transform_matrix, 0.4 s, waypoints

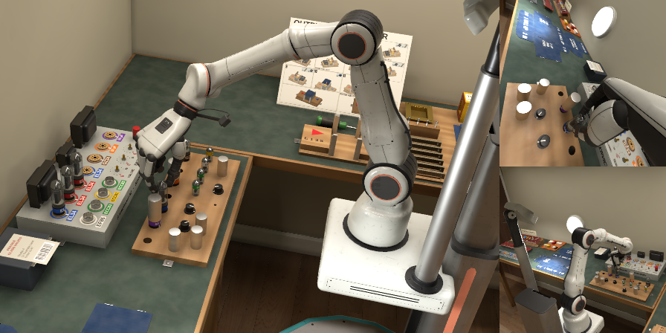R 625 35 106, 1 1 -100, 63 77 1, 10, tips 22 44 176, 22 89 178, 9 62 100, -14 57 89, -30 56 80. Base. Camera 232 1339 1152, 10 -81 -58, -98 -19 9
matrix: -0.775 0.632 0.006 0.625 0.632 0.775 0.008 0.035 0.000 0.010 -1.000 0.106; gripper: 0.010; thumb: 0.022 0.044 0.176; index: 0.022 0.089 0.178; middle: 0.009 0.062 0.100; ring: -0.014 0.057 0.089; little: -0.030 0.056 0.080
base: 0.000 0.000 0.000

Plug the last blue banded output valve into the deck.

matrix: -0.716 0.698 0.009 0.657 0.698 0.716 0.006 0.027 -0.002 0.011 -1.000 0.145; gripper: 0.000; thumb: 0.027 0.087 0.158; index: 0.030 0.047 0.159; middle: 0.009 0.062 0.093; ring: -0.014 0.058 0.082; little: -0.030 0.058 0.074
